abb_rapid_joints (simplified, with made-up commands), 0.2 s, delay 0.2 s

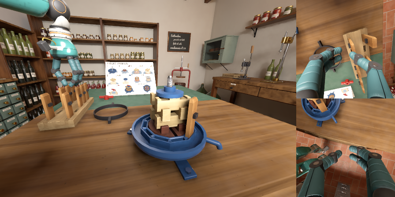R joints 87 86 -68 118 -75 65 -93, 440 -217 203, 21 34 -92, 82 -58 -3, 17, tips 0 -18 146, 12 17 147, -12 17 147. L joints 84 91 -74 87 -79 89 123, 451 484 177, -2 4 -100, -31 95 4, 18, tips 0 18 146, 12 -17 146, -12 -17 147. Torso joints 481. Base. Head 24 17. Camera 193 38 241, 87 39 -30, 41 -91 0
T_ROB_R: MoveAbsJ [87.1,86.1,-68.1,118.0,-74.9,65.0,-93.0], v10, fine, tool0;
T_ROB_R: g_MoveTo 17.3;
T_ROB_R: Set_thumb [0.0,-17.7,145.8];
T_ROB_R: Set_index [11.5,16.7,146.6];
T_ROB_R: Set_middle [-11.5,16.7,146.6];
T_ROB_L: MoveAbsJ [84.4,90.7,-74.3,86.8,-79.3,89.3,123.2], v10, fine, tool0;
T_ROB_L: g_MoveTo 17.6;
T_ROB_L: Set_thumb [0.0,18.0,145.7];
T_ROB_L: Set_index [11.5,-16.9,146.3];
T_ROB_L: Set_middle [-11.5,-16.6,146.6];
Set_torso [480.7];
Set_base [0.0,0.0,0.0];
Set_head [24.0,17.2];

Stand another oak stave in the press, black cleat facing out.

T_ROB_R: g_MoveTo 17.4;
T_ROB_R: Set_thumb [0.0,-17.1,145.7];
T_ROB_R: Set_index [11.5,16.8,146.6];
T_ROB_R: Set_middle [-11.5,16.3,146.6];
T_ROB_L: MoveAbsJ [83.2,92.3,-74.5,84.5,-78.4,89.2,137.7], v50, fine, tool0;
T_ROB_L: g_MoveTo 17.8;
T_ROB_L: Set_thumb [0.0,17.4,145.6];
T_ROB_L: Set_index [11.5,-16.4,146.3];
T_ROB_L: Set_middle [-11.5,-16.0,146.6];
Set_base [-0.1,0.1,0.0];
Set_head [23.9,17.2];
